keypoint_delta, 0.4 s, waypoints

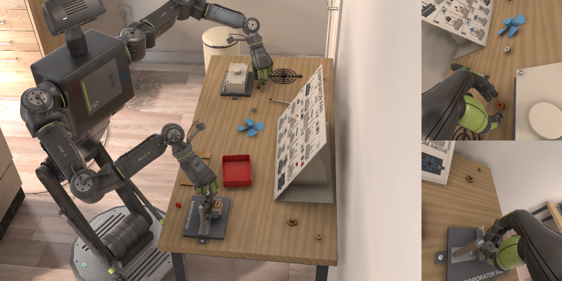R -97 1238 1186, 1 100 0, 74 -1 -67, 14, tips 13 32 124, 24 60 125, 6 63 125, -9 40 60, -21 40 54. L 112 1293 1862, -1 100 0, -36 0 93, 28, tips 15 -25 124, 23 -68 125, 6 -68 125, -10 -40 66, -22 -39 60. Base. Camera 2193, -4 65 76, 100 7 0

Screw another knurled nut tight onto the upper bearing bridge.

R501499498493500474501501527t502504500i499500500m500498500r499501507l500500505 L499499499502500496498500505t500500500i500499500m500500500r500500500l500500500 B500500500
